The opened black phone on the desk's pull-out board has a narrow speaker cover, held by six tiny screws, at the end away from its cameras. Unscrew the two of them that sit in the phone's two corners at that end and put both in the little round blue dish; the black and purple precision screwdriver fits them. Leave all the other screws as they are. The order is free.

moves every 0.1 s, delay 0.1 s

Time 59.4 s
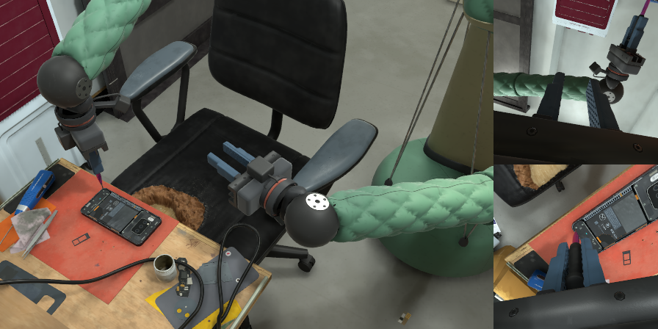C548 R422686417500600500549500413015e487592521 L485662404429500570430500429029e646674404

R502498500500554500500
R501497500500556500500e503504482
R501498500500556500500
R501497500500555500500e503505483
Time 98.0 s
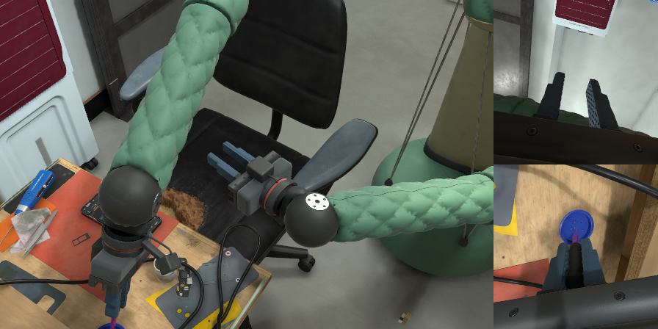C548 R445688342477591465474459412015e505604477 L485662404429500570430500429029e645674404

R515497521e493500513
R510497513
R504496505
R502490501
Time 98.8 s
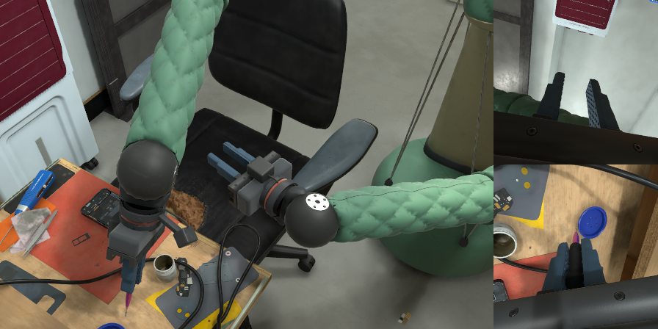C548 R450684350477591464474459412015e498598488 L485662404429500570430500429029e646674404

L501498500
L501498500
hold
R501497501
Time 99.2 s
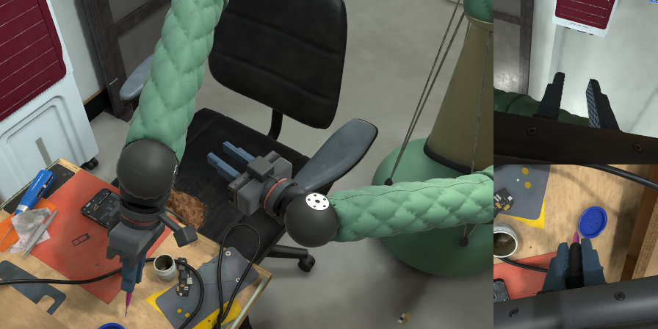C548 R450684350477591464474459412015e498599488 L485662404429500570430500429029e646674404

R501497501501497501500
R501498500502492503500
R500498498504482507500
R499497496507471512500e510508483
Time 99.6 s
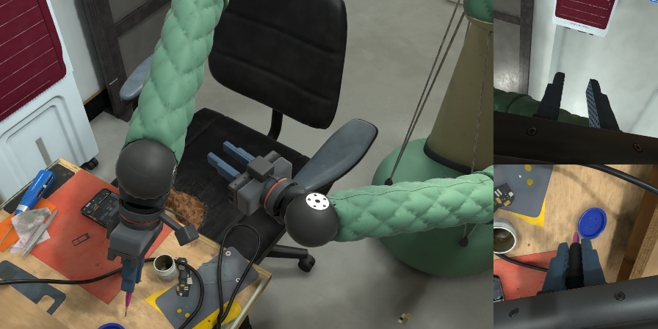C548 R450684350478591464483460410015e498599488 L485662404429500570430500429029e646674404

R498497495510463515500e512508479
R498496495511458517500e511512478
R498497495511455518500e511514480 Le493494500
R497497495511453518500e512512481
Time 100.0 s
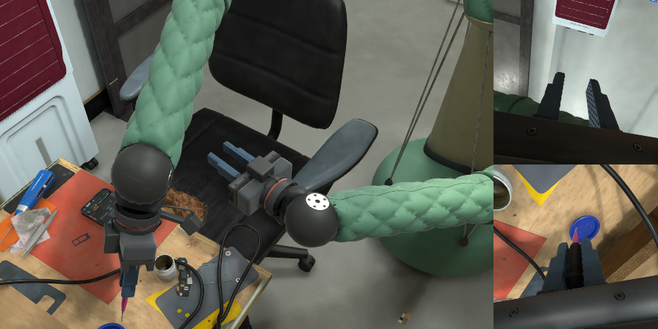C548 R448684347477591464549479416015e500599484 L485662405429500570430500429029e646674404

R497496494512453519500
R497497495512455519500
R498497494511455518500
R497497495511455517500e514515477
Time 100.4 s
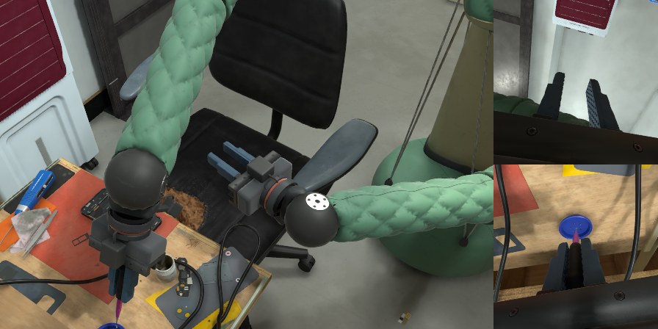C548 R446683344478591464594510466015e502601481 L485662404429500570430500429029e646674404

R497497496511456518500e514512478
R497496495511455519500e514512475
R498496494512454518500e518514475
R498496494512455518500e518516474
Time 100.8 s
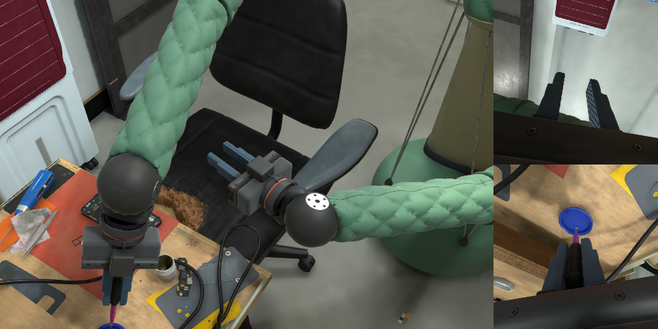C548 R445683342478591465588534532015e504602477 L485662404429500570430500429029e646674404

R498496495511454518500e517515476
R498498496511456518500
R499498498509463515500
R503499501507473511500
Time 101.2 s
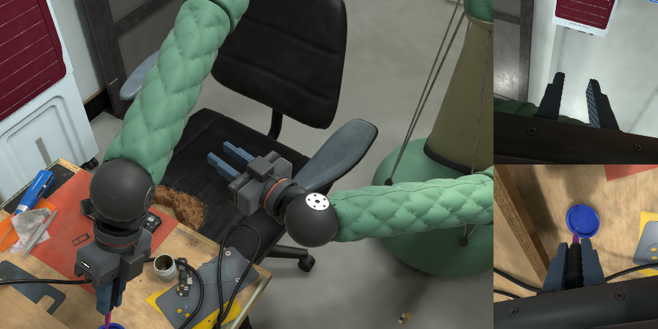C548 R443683339478591465542542581015e507604473 L485662404429500570430500429029e646674404

R504500506504483507500
R505500506501492503500
R504499505500498501500
hold
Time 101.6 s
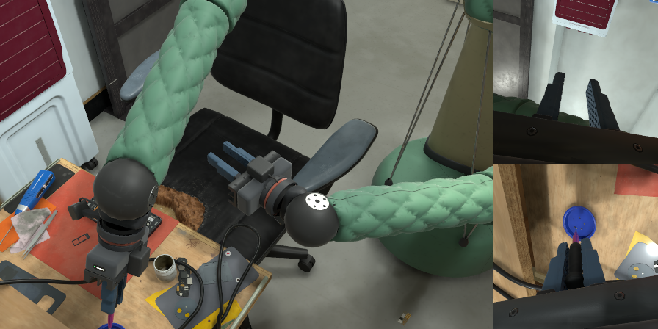C548 R444685341478591464526541588015e505604476 L485662404429500570430500429029e646674404

hold
hold
R502498501
hold
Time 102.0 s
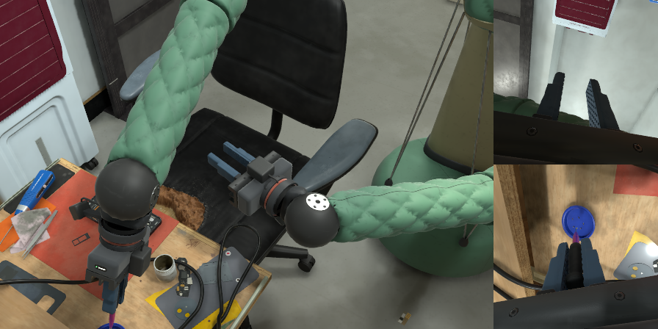C548 R444685341477591465526541588015e505604476 L485662404429500570430500429029e646674404

hold
hold
R502497501
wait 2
R500502502
R498506502
R499506501
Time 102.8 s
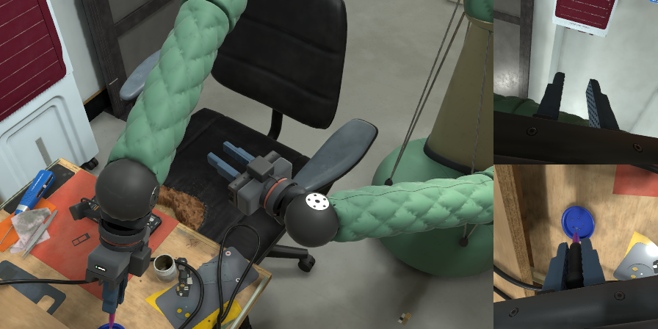C548 R444686342477591465526541588015e505605476 L485662404429500570430500429029e646674404

R501503500
hold
R503497502
R507496510e502503498
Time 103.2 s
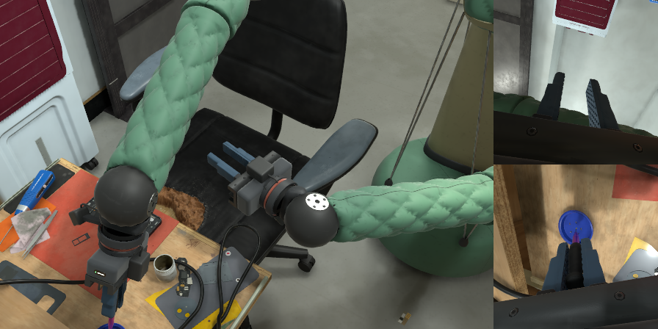C548 R443688341477591465526541588015e506606475 L485662404429500570430500429029e646674404

R513497518e494498511
R514497523
R514497521
R510497513
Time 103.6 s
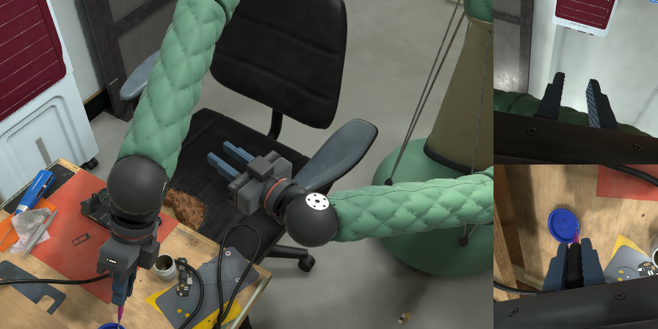C548 R447688347477590464526541587015e501602484 L485662404429500570430500429029e646674404

R505496504
R503490501
R502484502 L502498500
R502486502
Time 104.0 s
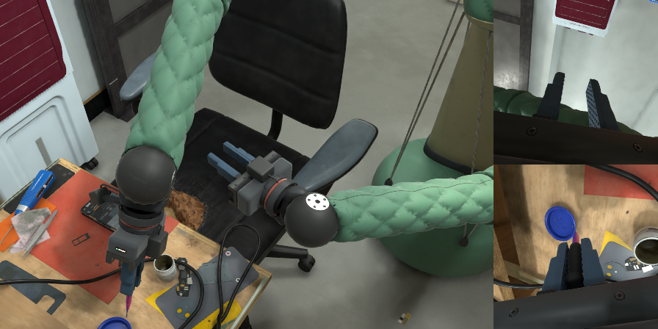C548 R449686350477591465526541588015e498600488 L485662404429500570430500429029e646674404

hold
R502497500 L501498500
hold
hold
